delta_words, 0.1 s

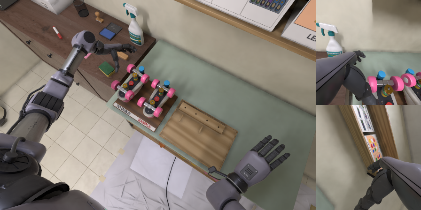R 369 570 44, 82 44 37, 18 -80 57, 96, tips 15 -12 123, 26 105 124, 5 106 125, -16 106 122, -40 102 103. L -160 675 503, 56 71 -42, -49 -13 -86, 96, tips 15 34 109, 29 -130 107, 5 -130 109, -18 -129 106, -44 -122 86. Base. Head 33 69. Camera 869, 0 93 36, 100 0 0

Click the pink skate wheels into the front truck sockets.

R right 0t500500500i500500500m500500500r500500500 L right 4 near 4 tipaway 1 ccw 6 tipleft 3t500498501i500501500m500501500r500502501l500501501 E499500
